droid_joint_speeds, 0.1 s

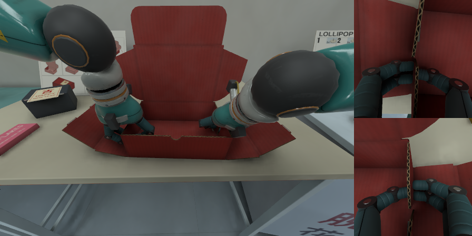R joints 64 49 -78 119 -158 77 2, 477 -119 16, 63 4 -77, 3 -100 -3, 0, tips 0 -9 128, 12 6 128, -12 6 132. L joints 80 50 -86 113 -120 72 -4, 429 118 9, 23 -1 -97, -1 -100 0, 0, tips 0 10 128, 12 -5 132, -12 -6 129. Torso joints 475. Base. Head 0 35. Camera 194 0 245, 82 0 -57, 0 -100 0

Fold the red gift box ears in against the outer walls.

[0.12, -0.02, -0.21, 0.09, -0.31, 0.10, 0.35, 1.00, 0.000, -0.008, 0.014, 0.000, 0.000, 0.000, 0.000, 0.000, 0.000, 0.03, 0.02, 0.02, 0.04, 0.02, 0.03, 0.01, 1.00, 0.000, 0.040, 0.020, 0.000, -0.045, 0.030, 0.000, -0.040, 0.015, -0.002, 0.000, 0.000, 0.00, 0.00, 0.00]
